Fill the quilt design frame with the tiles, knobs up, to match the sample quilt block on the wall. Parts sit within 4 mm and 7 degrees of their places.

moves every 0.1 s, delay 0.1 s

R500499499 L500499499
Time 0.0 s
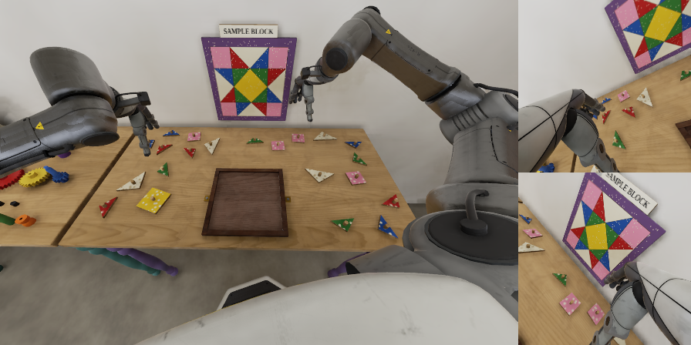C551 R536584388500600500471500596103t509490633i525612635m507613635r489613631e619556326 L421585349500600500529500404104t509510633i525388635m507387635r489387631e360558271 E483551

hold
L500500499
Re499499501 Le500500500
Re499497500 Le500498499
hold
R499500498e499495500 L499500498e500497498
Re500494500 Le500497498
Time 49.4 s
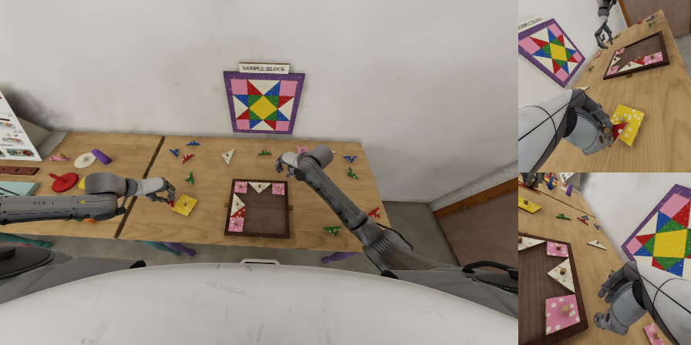C557 R532671359498600501433498574027t515529634i526573635m507572635r489544571e592635266 L405671325501600499421500439004t517459634i526437635m507441635r489455563e348556263 E502557

R547499515500510500500e511494497 L555499510501491500500t499495499r500500499
R548500516500510500500e512494499 L557499512501490500500t500494498m500503499e515553502
R548501516500510499500e513494501 L557499511501490500500t500494498
R547500516501511499500e513494502 L558499510501491500500t500494498
R547499516501511499500e512493502 L557499510501491500500t499494498
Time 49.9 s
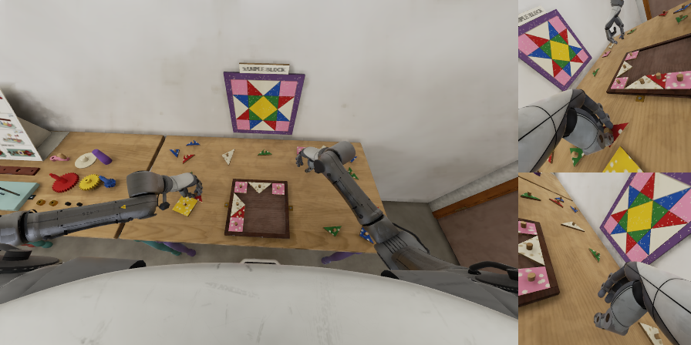C557 R556672368499600501447499585027t515529634i526572635m507572635r489544571e599633265 L434672331501600499432500426004t517459634i526437635m507441635r489454562e354584260 E502557

R547499515500510500500 L557499510501491500500t499494498
R547499515500510500500 L557499509501491500500t499494498
R547500515500511499500 L557499510501491500500t499494498
R547500515500511499500 L557499510501491500500t499494498m500502499
R547500515500510499500 L557499510500491500500t499494498
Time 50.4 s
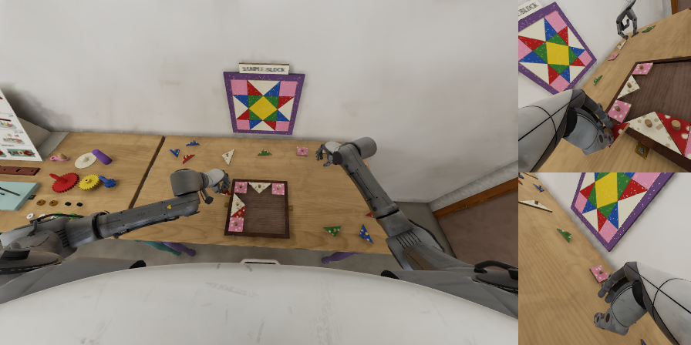C557 R581672376499600500465499594027t515529634i526572635m507572635r489544571e606629267 L463672337501600500446500416004t517459634i526437635m507441635r489454562e372610268 E502557

R547499515501510499500 L554500509500491500500t499494499e552533522
R547499515501510499500 L547501507501491500500t499494499e548526519
R546499515500511500500 L537503505501491500500t499494498
R545498515500511500500 L525506503500491500500t499494498
R544498514500510499500 L515510502500492500500t499494498i499504499
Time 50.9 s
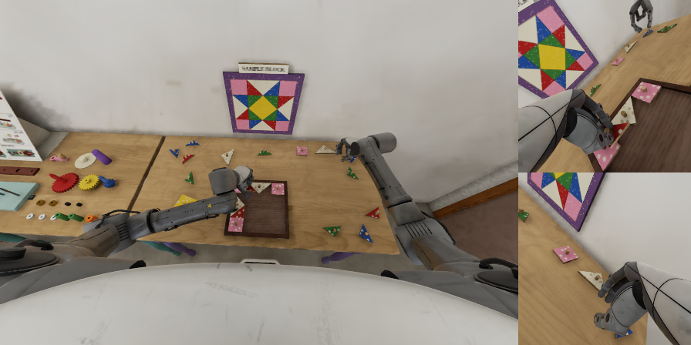C557 R605672385499600500483500599027t515529634i526572635m507572635r489544571e609624272 L487673342501600500461500408004t517459634i526437635m507441635r489454562e396627277 E502557

R542499514501510499500 L507514500501495500500t499494498
R535500512501510499500 L502514499501497500500t499494498
R524502508500511499500 L499511499t499494498
R514503504500509499500 L499506499t499494498
Lt499494498
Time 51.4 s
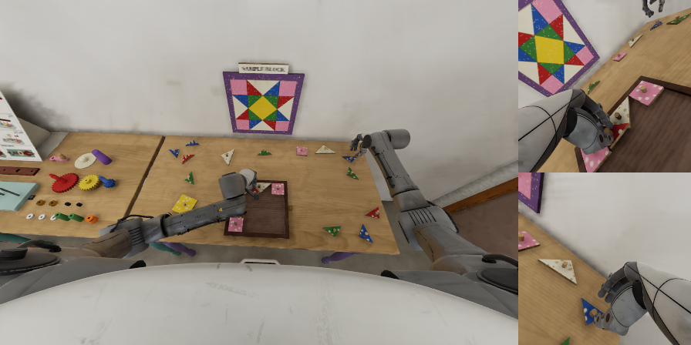C557 R624674391499600500502500600027t515529634i526572635m507572635r489544571e611619279 L490679342500600500468500405004t517459634i526437635m507441635r489454562e404631275 E502557

Lt499494498
R498500498500500499500 Lt499494498
Lt499494498
R499499499 Lt499494498
Lt499494498
Lt499495498
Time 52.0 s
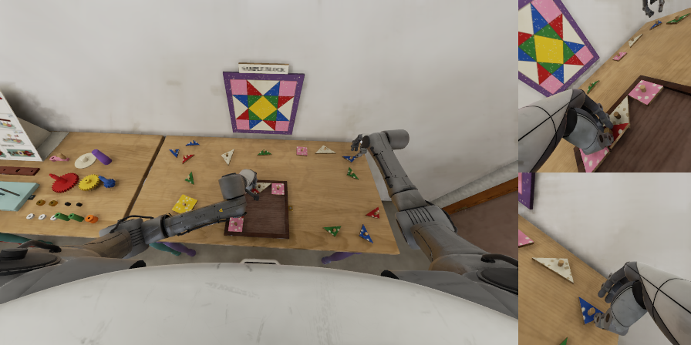C557 R624674391500600500504500600027t515529634i526572635m507572635r489544571e610619280 L490679342500600500468500405004t517459634i526437635m507441635r489454562e404632275 E502557

R499497499 L497499499t499495498
Lt499494498
Lt499494499
Lt499494499
Lt499494498
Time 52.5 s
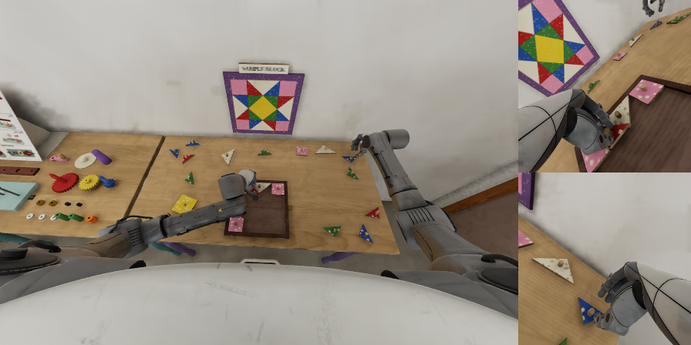C557 R624674392500600500504500600027t515529634i526572635m507572635r489544571e610619280 L490679342501600500468501405004t517459634i526437635m507441635r489454562e403632275 E502557

R498500499 Lt499494498
R498506499 L498501499500502500500t499494498
R498514500m500499500 L497504499500504500500t499494498
R498517500500501499500t501504500i499496500m500496500 L497506499500504500500t499494498
R498516500m500495500 L498506500t499494498
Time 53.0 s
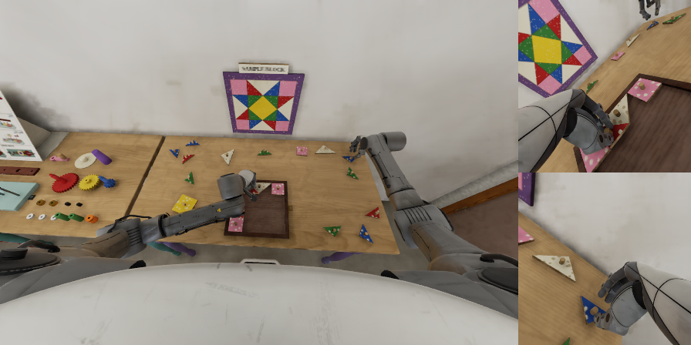C557 R624678392500600500504500600026t515529634i526572635m507571635r489544571e609619280 L489681342500600500464500407004t517459634i526437635m507441635r489454562e402631275 E502557

R499513499i500496500m500495500 L498504502t499494498
R499510499t500503500i500496500m500495500 L498503504t499496499m500501500
R499506499t500503500i500496500m500495500 Lt500498500i500501500
R499502499t500503500i500496500m500495500 L499501501t500501500i500499500m500500499
R499500499t500503500i500496500m500495500 Lm500499500
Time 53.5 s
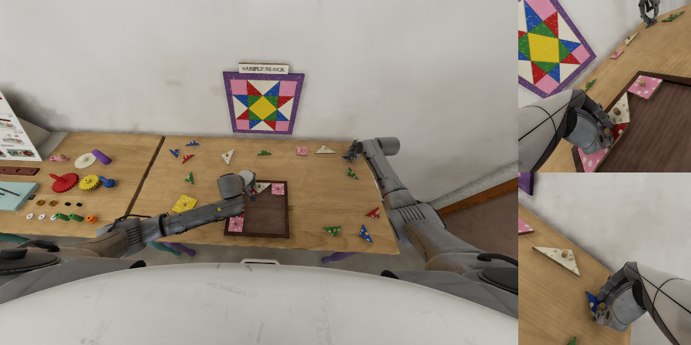C557 R624684392501600500505500600013t516535634i525565635m507563635r489544571e606620282 L489683343500600500463500407005t517460635i526437636m507441635r489454562e402631275 E502557

Rt500503500i500496500m500495500 Li500499500m500498500
Rt501503500i500495500m500495500 Lt500501500i500499500
Rt500499500i500495500m500500499 Lt500502500i500497500m500497500
Ri500495500m500501499 Lt499507500i500494500m500492500r500501502
R500498499t500502500i500499500m500498500 L499498499t499509500i500491500m500489500r500501505
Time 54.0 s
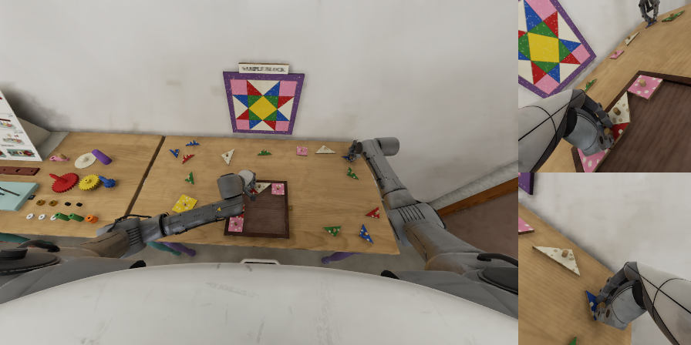C557 R624685392501600500505500600007t516536634i526559636m507559635r489544571e606620282 L489683343500600500463500407010t516462634i526434636m507438635r489454562e402631275 E502557

R500495498t501508498i499499499m500495499r500500499 L499493499i499494500r500501506
R499491498500499500500t501507498i499500499m500496499r500500497 L498486500500499500500i499498500r500501506
R496482498500496500500i499498499 L495479503500497500500r500501504
R493474497500494500500m500497499r500500497 L490476508500496500500r500501503e494491510
R484473492500493500500t500506499i500497499r500501497 L481479515500495500500e490488512
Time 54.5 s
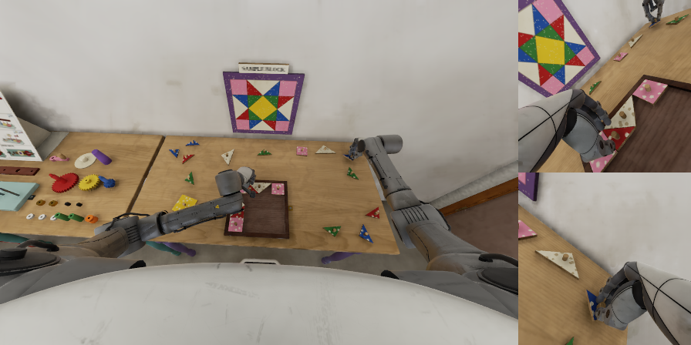C557 R623680392501600500501500600005t516537634i525560635m507557635r489544568e608620281 L487677345501600500466500406027t515471634i525428636m507428635r490456570e401630276 E502557

R474477488500492501500t500507499i500496499m500496499 L474485522500495500500
R462485483500492501500m500496498r500501497 L470492525500495500500
R453492479499492500500t501508498r500501497 L470497526500495500500
R448498477499492500500t501508498m499495498 L470500525500494500500
R448499477500492501500t501508498 L471500525500494500500
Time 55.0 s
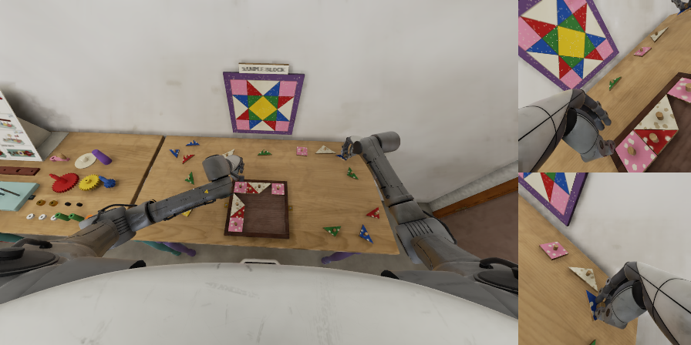C557 R606671384501600500487500599004t516538634i526559636m507557636r489545563e610623272 L474672357500600500475500403027t515471634i525428636m507428635r490457571e395624280 E502557

R449500477500492501500 L471499525501495500500
R449500477499492501500 L471499525501495500500e491489509
R449500477499492500500 L471499525500495500500
R448500477499492500500 L470499526500494500500
R449500477500492501500 L470500526501494501500
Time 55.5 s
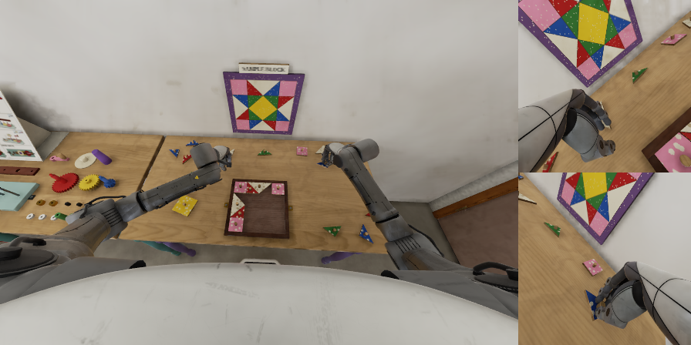C557 R579672372501600500474500596003t517538634i526559636m506556636r489545563e604630263 L459672371501600500484500401027t515471634i525428636m507428635r490457571e390619284 E502557

R449499477500492501500 L471500524501495501500
R450500477499492500500 L471499524501495500500
R449500477499492500500 L471499525500494500500
R450500478500492501500 L471499526500494500500
R450500477500492501500 L472499526501495500500
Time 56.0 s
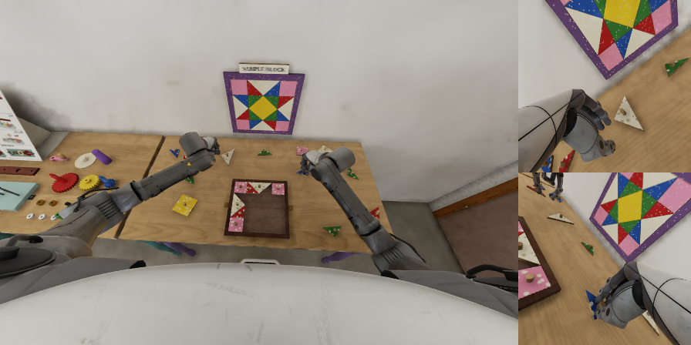C557 R553672360501600500460500592003t517538634i526559636m506556636r489545563e596636258 L443672385500600499495500400027t515471634i525428636m507428635r490457571e389615287 E502557

R450499477500492501500 L472499525501495500500
R450499477499492500500 L471498525501494501500e502490514
R450499477499492500500 L471499524500494501500
R451500478500492500500 L471499525501495501500
R456501480500492501500 L472500525501495500500
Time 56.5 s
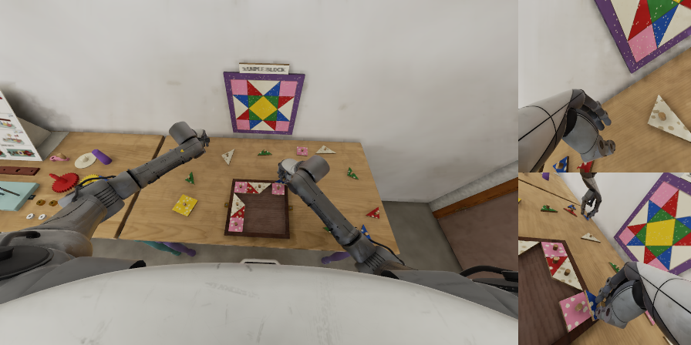C557 R526672349501600500447500585003t517538634i526559636m506556636r489545563e586641256 L428673399500600499504499400027t515471634i525428636m507428635r490457571e389610294 E502557

R462502482500492501500 L472499525501495500500
R472505486500492500500 L472498525500494500500
R482509490499493500500 L473498525500494501500
R491512495499494501500t500506498i498495498m500497498r500501499 L473498525501495501500
R497514498500496501500 L474499524501495501500
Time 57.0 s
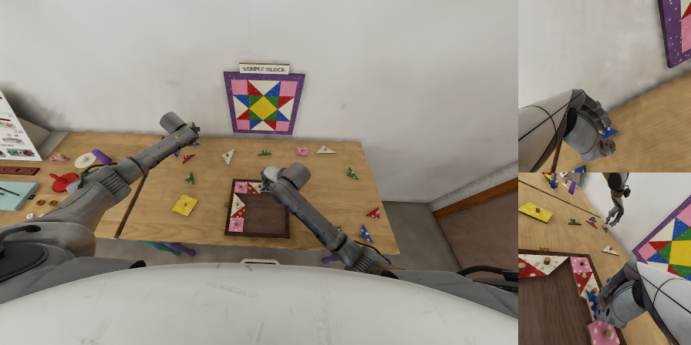C557 R511675342501600500436501577003t517538634i526559636m506556636r489545563e579642255 L413673413500600499514499401027t515471634i525428636m507428635r490457571e394606302 E502557

R500512499 L478501519501494501500
R501508498 L486503513501495501500
R501504498 L493503506501497501500
hold
hold
